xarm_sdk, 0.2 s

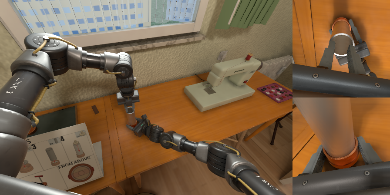R 561 194 778, 44 82 -37, 88 -47 0, 64. L 558 192 922, 0 0 -100, 38 -92 0, 26. Base. Camera 149 16 1462, 69 13 -71, 19 -98 0
right.set_servo_cartesian([560.8, 193.8, 778.0, 179.7, -68.2, 62.0])
right.set_gripper_position(494)
left.set_servo_cartesian([558.0, 192.1, 921.7, -179.9, 0.1, 22.6])
left.set_gripper_position(204)
base.move(0.0, 0.0, 0.0)

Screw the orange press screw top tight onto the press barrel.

right.set_servo_cartesian([560.9, 193.7, 777.8, 180.3, -68.3, 61.4])
right.set_gripper_position(387)
left.set_servo_cartesian([557.9, 193.2, 931.0, -179.9, 0.0, 22.7])
base.move(-0.1, 0.0, 0.0)
